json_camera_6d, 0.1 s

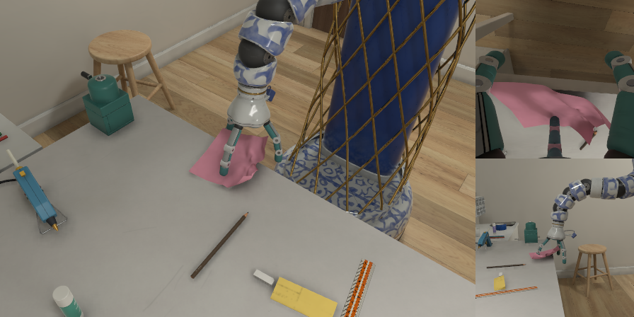R 14 -12 905, -10 81 58, 46 55 -69, 142, tips 0 -79 147, 69 40 147, -70 40 146. Camera 618, 1 -72 -69
{"arm": {"position": [0.014, -0.012, 0.905], "rotation": [0.881, -0.202, 0.428, 0.463, 0.551, -0.694], "gripper": 0.142, "thumb": [0.000, -0.079, 0.147], "index": [0.069, 0.040, 0.147], "middle": [-0.070, 0.040, 0.146]}}

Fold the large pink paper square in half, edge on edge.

{"arm": {"position": [0.011, -0.013, 0.906], "rotation": [0.872, -0.241, 0.427, 0.485, 0.554, -0.677], "gripper": 0.141, "thumb": [0.000, -0.079, 0.147], "index": [0.069, 0.040, 0.147], "middle": [-0.067, 0.038, 0.147]}}
